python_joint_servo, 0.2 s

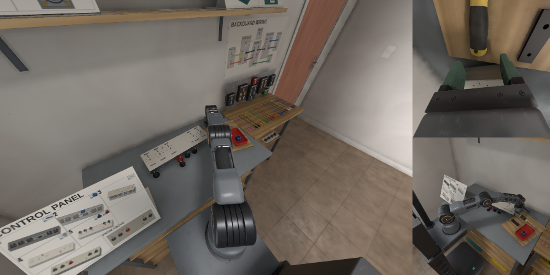R joints 29 73 39 0 57 60, 647 -326 66, 16 -10 -98, -99 -2 -16, 68. Torso joints 580. Base. Camera 8 122 750, 59 -39 -71, -54 -84 0
arm.servo_j([0.505, 1.274, 0.675, -0.008, 1.000, 1.053])
arm.gripper.move(0.068)
torso.move(0.580)
base.move(0.000, 0.000, 0.000)

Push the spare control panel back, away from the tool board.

arm.servo_j([0.487, 1.303, 0.640, -0.022, 1.043, 0.994])
arm.gripper.move(0.080)
